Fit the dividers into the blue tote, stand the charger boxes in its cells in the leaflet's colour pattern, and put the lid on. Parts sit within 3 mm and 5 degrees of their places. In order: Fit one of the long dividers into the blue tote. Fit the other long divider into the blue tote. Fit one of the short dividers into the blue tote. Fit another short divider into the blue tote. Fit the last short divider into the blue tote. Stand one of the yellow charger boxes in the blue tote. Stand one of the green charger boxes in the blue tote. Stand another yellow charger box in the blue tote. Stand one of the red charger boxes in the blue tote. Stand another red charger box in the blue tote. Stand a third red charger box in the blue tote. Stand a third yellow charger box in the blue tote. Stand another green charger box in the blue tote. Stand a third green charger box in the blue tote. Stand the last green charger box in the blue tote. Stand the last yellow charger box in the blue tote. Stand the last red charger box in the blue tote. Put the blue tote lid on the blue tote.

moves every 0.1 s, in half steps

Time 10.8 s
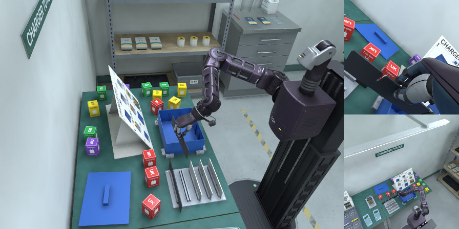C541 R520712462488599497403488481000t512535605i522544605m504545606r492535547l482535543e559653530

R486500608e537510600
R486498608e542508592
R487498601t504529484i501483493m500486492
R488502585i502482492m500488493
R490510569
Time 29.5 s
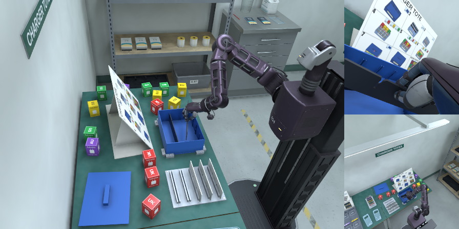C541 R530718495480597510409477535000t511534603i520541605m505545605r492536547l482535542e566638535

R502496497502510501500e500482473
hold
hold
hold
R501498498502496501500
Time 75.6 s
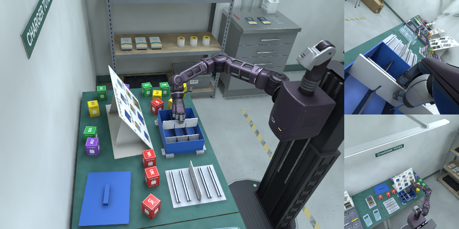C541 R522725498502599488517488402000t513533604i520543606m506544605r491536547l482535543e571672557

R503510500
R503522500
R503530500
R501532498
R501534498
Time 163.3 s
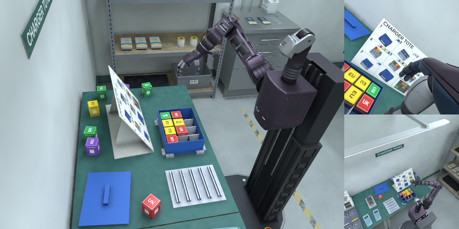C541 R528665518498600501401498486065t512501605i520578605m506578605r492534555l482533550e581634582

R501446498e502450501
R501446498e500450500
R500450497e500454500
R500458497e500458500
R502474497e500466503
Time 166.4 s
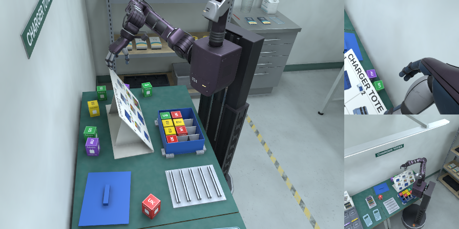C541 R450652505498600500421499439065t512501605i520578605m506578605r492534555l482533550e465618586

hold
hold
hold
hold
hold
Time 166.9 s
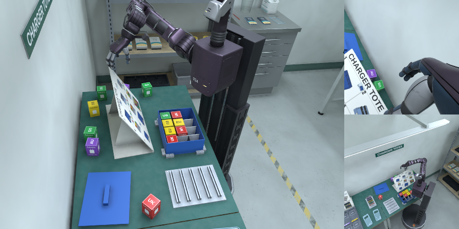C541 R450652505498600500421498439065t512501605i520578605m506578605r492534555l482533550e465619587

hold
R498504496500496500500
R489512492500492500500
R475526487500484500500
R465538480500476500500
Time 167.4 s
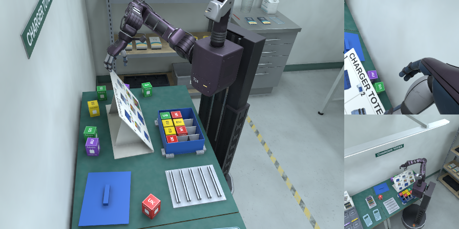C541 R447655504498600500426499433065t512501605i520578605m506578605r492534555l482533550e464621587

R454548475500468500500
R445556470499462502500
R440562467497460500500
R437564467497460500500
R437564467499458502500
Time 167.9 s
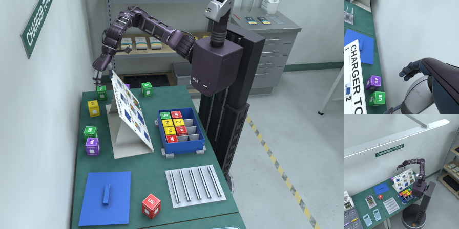C541 R432670496499600499451498413065t512501605i520578605m506578605r492534555l482533550e460628583

R438566466499458502500
R438576466497458500500
R440586467497460500500
R445596470497462500500
R453602473499468502500
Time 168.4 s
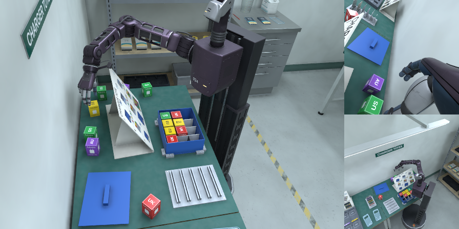C541 R419688489500600498480498402065t512501605i520578605m506578605r492534555l482533550e453636571

R464606479499474502500
R474604484499480502500
R483598490497488500500
R490588493497492500500e497546473
R498576496499496502500
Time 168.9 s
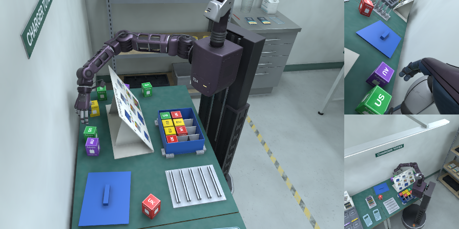C541 R411715486501600497497497400065t512501605i520578605m506578605r492534555l482533550e449651560

R500558497
R503540500
R503522500
R503508500
hold
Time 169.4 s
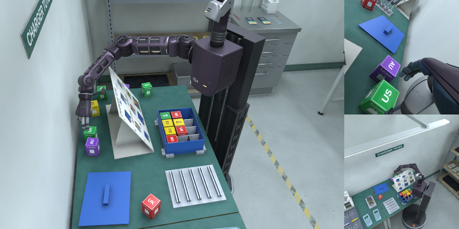C541 R411723486500600497497497400065t512501605i520578605m506578605r492534555l482533550e449656558

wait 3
R504506498
R504516498500498500500
R505528496
R503534495t500504500i500495500m500495500
R505536496
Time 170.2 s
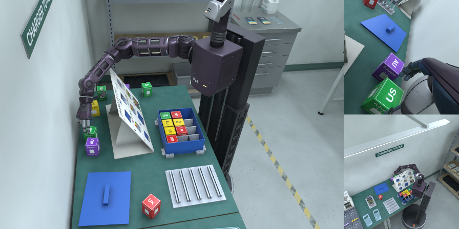C541 R412727485500600497498497400065t512501605i520578605m506578605r492534555l482533550e449659556

R503532500t500504500i500495500m500495500
R503522500t500504500i500495500m500495500
R503514500t500504500i500495500m500495500
Rt500504500i500495500m500495500
Rt500504500i500495500m500495500
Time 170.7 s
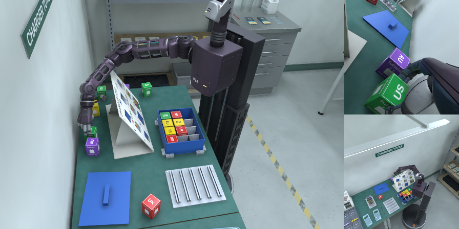C541 R412734485500600497498497400050t512507605i520570605m505570605r492534555l482533550e450663554

Rt500503500i500498500m500498500
R502500501t501513499i500495500m500495499r500500498l500500499
Rt502522497i499490499m500491498l500500498
Rt502525496i499488498m499489497r500500497
Rt501525495i499486498m499486497l501500498
Ri499486498r500500498l501500498
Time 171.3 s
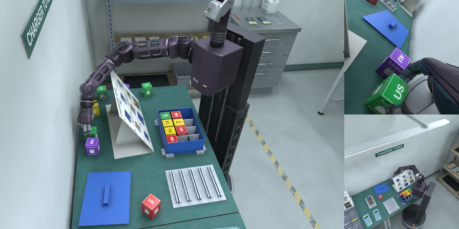C541 R412734485500600497498497400046t513509605i520568605m505568605r492533553l482533548e450663554

Rr500500498
R503494500r500500498l500500498
R503484500
R503466500t502525495r500500498l500500498
R504446498
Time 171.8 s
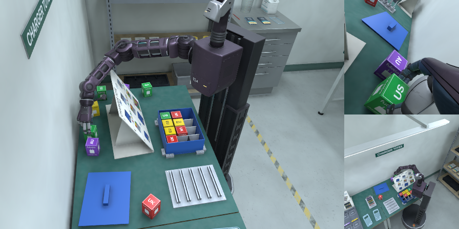C541 R412730485500600497498497400046t513509604i520567605m505568605r492533550l482533545e450661555

R507430493500502500500e497452515
R515418486500504500500r499501499l500501499e495444511
R522414476500506500500e497440510
R530416468500508500500
R540424455500510500500
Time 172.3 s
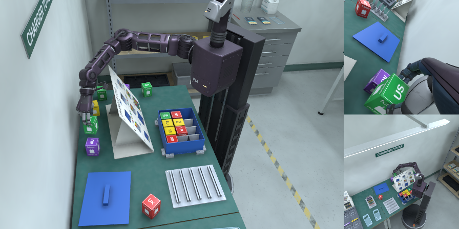C541 R415712481500600497494497400046t513509604i520567605m505567605r491534548l482534544e449648558

R550430440500514500500r500501499l500501499
R561442428500516500500e504434461
R570452420500518500500e506438447
R572464416501520498500e506458440
R573474415500520500500e507474436
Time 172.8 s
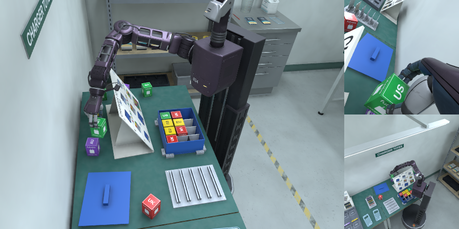C541 R431698461499600498478497402046t513509604i520567605m505567605r492535548l482535543e450634548

R572480414500522500500
R572482414498522499500
R571482418498520499500
R567484423500518500500
R567482423500520500500e532480417
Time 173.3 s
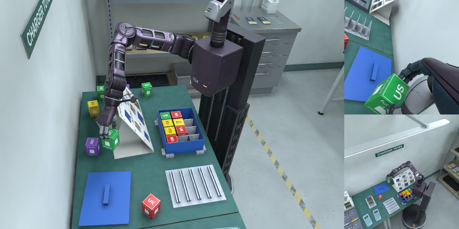C541 R448694440499600498462497408046t513509604i520567605m505567605r492535548l482535543e454628528

R567484420500520500500e540482410
R566484422499520502500
R561484428499518502500
R551486443500514500500e529512442
R541488453498512499500e523516455
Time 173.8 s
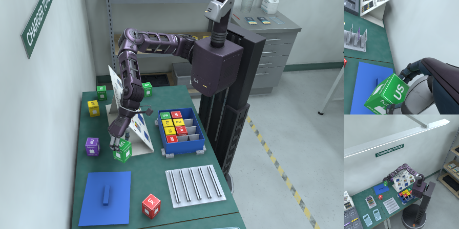C541 R462691423498600498448497414046t513509604i520567605m505567605r492535548l482535543e463626509

R532492466498508499500
R521494478499504502500
R513498489499502502500
hold
R503498500
hold
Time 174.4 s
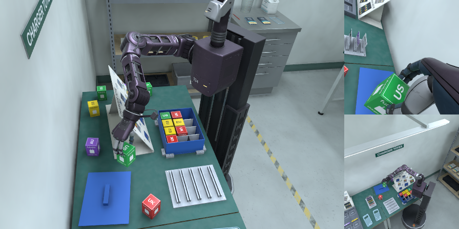C541 R465690418498600497446496416046t513509604i520567605m505567605r492535548l482535543e466628504

hold
Rt501525495m500487497r500501499
hold
B498501498
B491506491
B481512480
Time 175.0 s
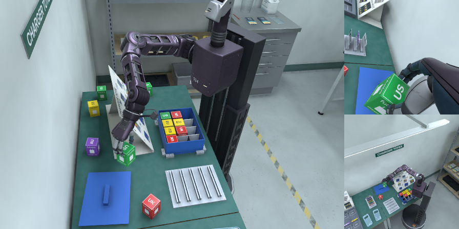C541 R465690419498600497445497417046t512509604i520567605m505568605r492536547l482535543e468627505

B471519469
B463525459
B456530451
R503500500 B450534444
B445537440
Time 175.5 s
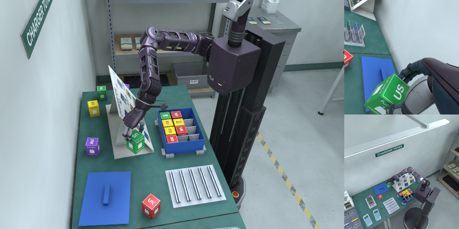C541 R474690438498600497433496426046t512509604i520567605m505568605r492536547l482535543e488627522

B443539437
B441541435
B444540437
B446538439
B451534445
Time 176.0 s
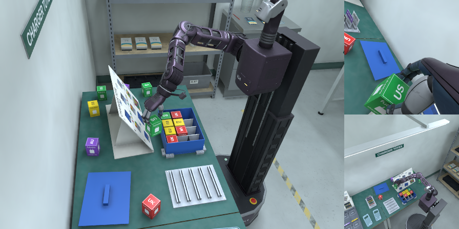C541 R491690462497600498418496442046t512509604i520567605m505568605r492536547l482535543e523628540

B456530452
B464524461
B473518470
B483511481
B492505491
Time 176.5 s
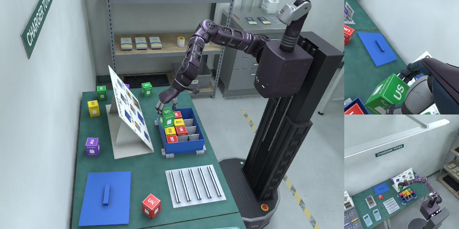C541 R504690473496600498412496454046t512509604i520567605m505568605r492536547l482535543e546628547

hold
hold
hold
hold
hold
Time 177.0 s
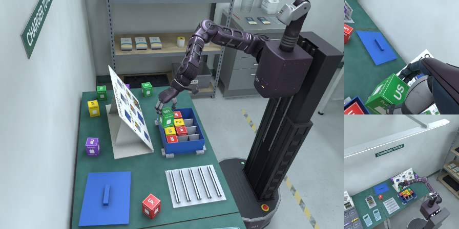C541 R503690474497600498411496454046t512509604i520567605m505568605r492536547l482535543e546628548

R510502500500502500500
R519510501500506500500
R535520503500512500500
R551530504502516501500
R567542506502522501500e497514493
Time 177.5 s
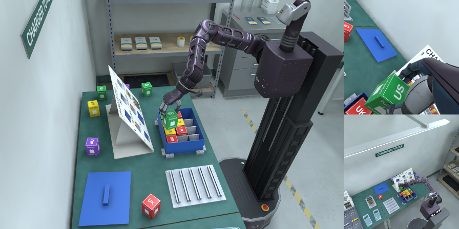C541 R507693474497600498409496459046t512509604i520567605m505568605r492536547l482535543e546627547

R577550506500524500500e494528491
R575550505500524500500
R564544504500522500500
R548542502501516498500
R533538502501510498500
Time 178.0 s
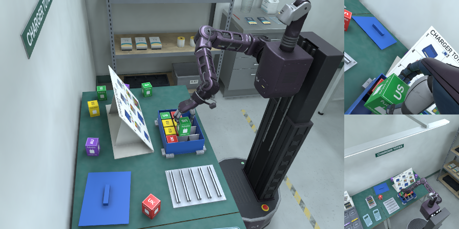C541 R525706476496600499402496478046t512509604i520567605m505568605r492536547l482535543e545634544

R517528500
R507520500
hold
hold
hold
R500502500500502500500
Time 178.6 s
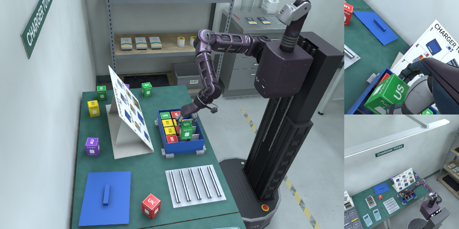C541 R527710476497600499402497480046t512509604i520567605m505568605r492536547l482535543e545637542

R500506500500504503500
R501518498
R501530498
R501534498
R503530500
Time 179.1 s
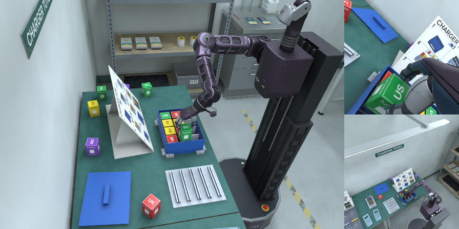C541 R526716476496600500402496482046t512509604i520567605m505568605r492536547l482535543e545641541

R503522500e500512493
R503516500e501504496
hold
Rt503525496
hold
